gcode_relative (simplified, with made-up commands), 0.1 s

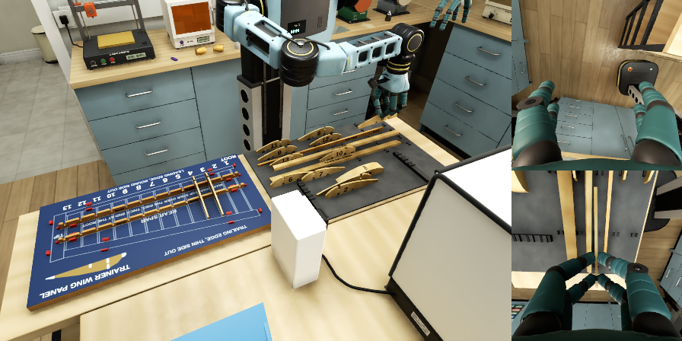R 423 85 952, 1 0 -100, -99 16 -1, 0, tips 19 -8 130, 19 7 130, -19 7 131, -19 -8 130. L 303 507 1110, 0 0 -100, 0 -100 0, 112, tips 19 66 131, 19 -66 131, -19 -66 131, -19 66 131. Base. Camera 931 -715 1482, -64 40 -66, 55 83 -3

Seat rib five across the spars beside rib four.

T1 G91 G1 X-3.4 Y-20.5 Z0.0 A0.0 B0.0 C3.1 S0.0
